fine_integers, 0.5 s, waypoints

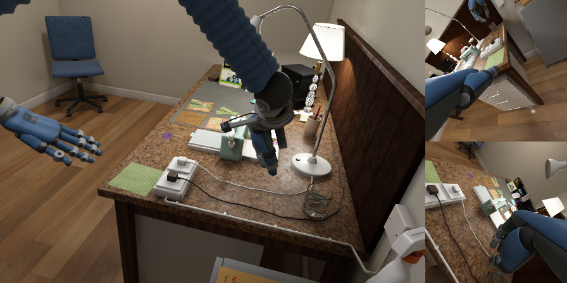R 614 -836 941, 6 -35 -94, 96 28 -4, 19, tips 26 52 198, 42 97 200, 11 97 199, -18 64 106. L 583 -73 776, 18 6 -98, -38 93 -1, 43, tips 92 -165 118, 46 -224 160, 8 -245 162, -30 -231 155. Camera -139 -806 1428, 85 17 -51, 24 -97 8
61416,-83551,94077,17026,22993,-3593,1909,2634,5234,19814,4163,9732,19982,1131,9733,19940,-1842,6438,10633,58342,-7308,77644,-5715,28991,321,4303,9165,-16548,11842,4639,-22427,16043,788,-24456,16240,-3032,-23129,15490

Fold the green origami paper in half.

58999,-71233,94015,12333,25939,-3897,1945,2643,5271,19808,4097,9825,19978,1110,9807,19917,-1845,6425,10585,58433,-16521,76794,-5859,28895,303,4271,9194,-16520,11919,4701,-22937,15443,785,-24520,16195,-3029,-23128,15489
